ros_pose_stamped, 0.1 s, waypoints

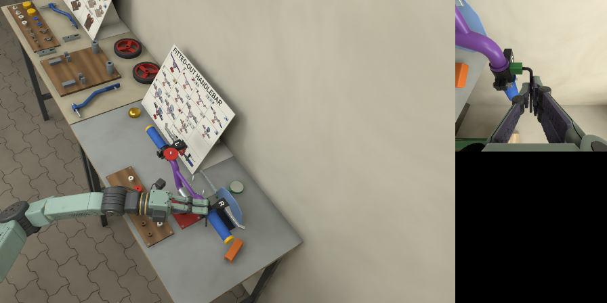R 840 -54 251, 82 -57 0, 0 0 100, 5. Base. Camera 454 -502 1263, 44 45 -78, 82 -56 14
pose: {position: {x: 0.8399, y: -0.0544, z: 0.2512}, orientation: {x: 0.626, y: 0.326, z: 0.327, w: 0.629}}
gripper: {position: 0.0051}
base: {forward: 0.0000, left: 0.0000, turn_left: 0.000}

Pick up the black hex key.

pose: {position: {x: 0.8399, y: -0.0545, z: 0.2513}, orientation: {x: 0.625, y: 0.329, z: 0.329, w: 0.627}}
gripper: {position: 0.0002}
base: {forward: 0.0000, left: 0.0001, turn_left: 0.000}
